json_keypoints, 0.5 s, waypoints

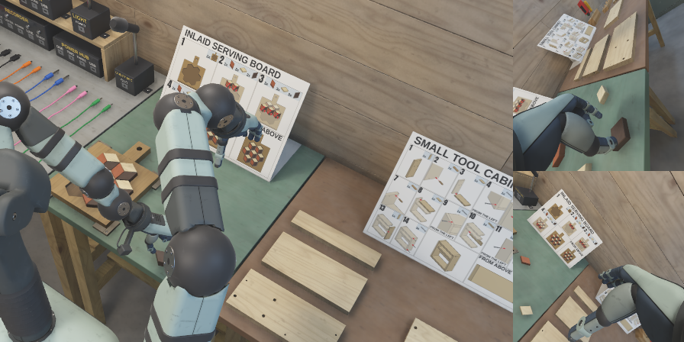R 503 -62 415, 0 0 -100, 100 0 0, 81, tips 13 -10 103, 18 89 104, 3 90 105, -11 90 102. L 430 55 63, 0 -1 -100, -77 64 0, 24, tips 12 -14 104, 13 -65 105, 5 -36 62, -9 -33 55. Base. Camera -133 -423 1145, 61 29 -73, 53 -84 10
{"right": {"points": [503.6, -61.7, 535.1, 453.0, -61.9, 415.2, 553.6, -62.0, 415.0], "thumb": [12.5, -10.4, 103.3], "index": [17.8, 89.0, 104.3], "middle": [3.3, 89.6, 105.3], "ring": [-10.5, 89.9, 102.2]}, "left": {"points": [430.3, 56.3, 183.2, 412.9, 69.3, 63.2, 446.5, 41.3, 63.2], "thumb": [12.2, -14.2, 104.4], "index": [12.6, -64.8, 105.3], "middle": [5.0, -36.3, 62.3], "ring": [-8.7, -33.5, 55.1]}, "base": [0.0, 0.0, 0.000]}

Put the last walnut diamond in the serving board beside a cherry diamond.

{"right": {"points": [503.6, -61.9, 534.9, 453.2, -62.2, 415.0, 553.8, -62.2, 414.9]}, "left": {"points": [428.6, 57.3, 141.7, 412.2, 70.8, 21.6, 446.1, 43.0, 21.8], "thumb": [12.4, -14.8, 104.4], "middle": [5.0, -36.4, 62.0], "ring": [-8.7, -33.4, 55.3]}, "base": [-0.1, 0.0, 0.000]}
